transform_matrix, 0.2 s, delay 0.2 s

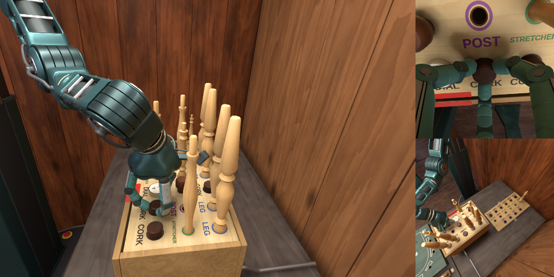R 453 -364 221, 0 0 -100, -55 -84 0, 22, tips 0 -20 150, 17 10 151, -17 10 151. Base. Camera 486 -723 557, 16 88 -44, 99 -14 8
matrix: 0.836 -0.548 -0.004 0.453 -0.548 -0.836 -0.002 -0.364 -0.002 0.004 -1.000 0.221; gripper: 0.022; thumb: 0.000 -0.020 0.150; index: 0.017 0.010 0.151; middle: -0.017 0.010 0.151
base: 0.000 0.000 0.000

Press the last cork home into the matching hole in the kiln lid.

matrix: 0.836 -0.549 -0.005 0.453 -0.549 -0.836 -0.003 -0.364 -0.003 0.005 -1.000 0.222; gripper: 0.002; thumb: 0.000 -0.003 0.142; index: -0.005 -0.003 0.138; middle: 0.005 -0.003 0.138
